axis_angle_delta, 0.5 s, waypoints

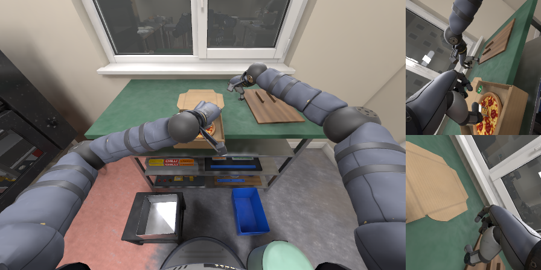R 784 -174 75, 28 -18 -94, 88 45 18, 37, tips 15 11 114, 15 83 115, 6 43 74, -10 40 66, -21 39 60. L 528 -25 102, 53 3 -85, -68 61 -40, 16, tips 17 -25 106, 17 -68 108, 7 -44 74, -10 -40 66, -21 -39 59. Base. Head 0 46. Camera 131 0 443, 70 0 -72, 0 -100 0

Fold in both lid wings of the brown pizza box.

right position: 1.5 2.5 -1.0; rotation: 0.04 -0.41 0.91 15.3; gripper: 3.7; thumb: 0.0 -0.1 0.0; index: 0.0 0.0 0.0; middle: 0.0 0.1 0.0; ring: 0.0 0.0 0.0; little: 0.0 0.0 0.0
left position: 2.2 -2.3 -1.1; rotation: 0.52 -0.09 -0.85 20.5; gripper: 1.2; thumb: 0.0 -0.2 0.0; index: 0.0 0.2 0.0; middle: 0.0 0.0 0.0; ring: 0.0 0.0 0.0; little: 0.0 0.0 0.0
base: 0.0 0.0 0.1
